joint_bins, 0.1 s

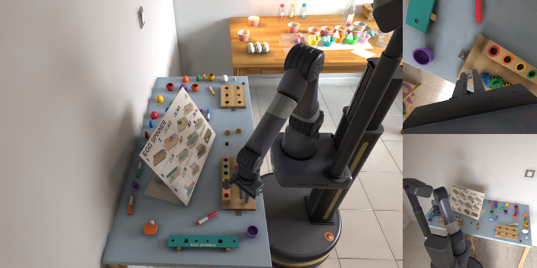R joints -49 30 100 0 49 3, 319 301 57, 1 1 -100, 72 -69 0, 16. Torso joints 417. Base. Camera 407 874 957, 8 -71 -70, -100 -6 -5

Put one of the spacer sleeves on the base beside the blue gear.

128 129 128 128 127 128 1 128 128 128 128
